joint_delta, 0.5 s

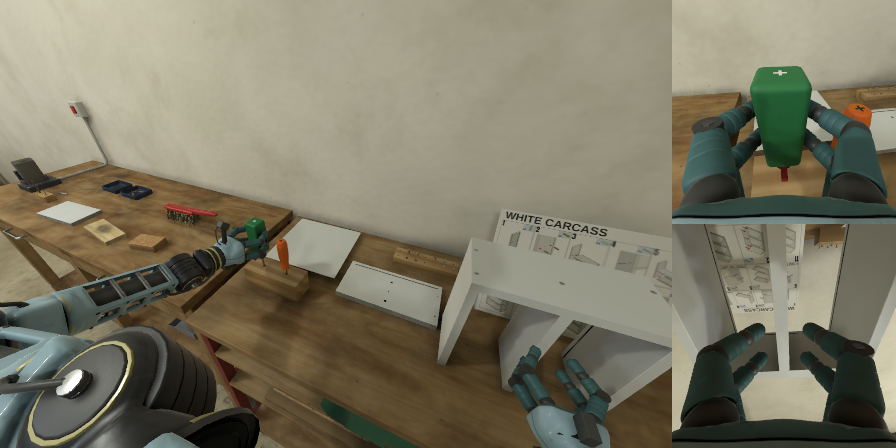R joints 1 24 -37 118 -46 -26 -24, 529 -52 184, 94 35 2, -35 94 3, 38, tips 18 -27 131, 19 27 131, -19 27 131, -19 -27 131. L joints 103 127 -126 103 -135 -15 -62, 396 631 183, 96 20 -18, 20 -98 -2, 34, tips 20 22 129, 19 -28 131, -19 -27 130, -19 24 130. Torso joints 749. Base. Head 43 34. Camera 117 63 629, 61 56 -56, 68 -73 0

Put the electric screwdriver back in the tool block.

R499500500500499501500499t500500500i500500500m500500500r500499500 L523497470486504492484487t500495498i500509497m500509497r500492497 B500500500 E500500
